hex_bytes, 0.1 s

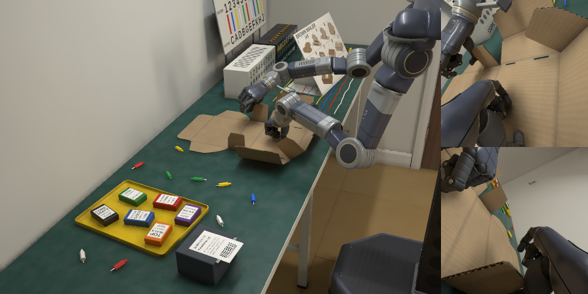R 49 805 1669, -62 78 -11, -42 -44 -79, 29, tips 13 17 107, 16 78 107, 6 43 74, -10 40 66, -21 39 60. L 178 859 1513, 0 100 0, 25 0 -97, 29, tips 16 -16 107, 16 -78 107, 6 -43 74, -10 -40 66, -21 -39 60. Base. Camera 858, -3 50 87, 100 5 0

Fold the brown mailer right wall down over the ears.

82F8277828018127C3B228117F8800800800800800800800800800800800800800800800800800800800AA2800800800800800800800800800800800800800800800800800800
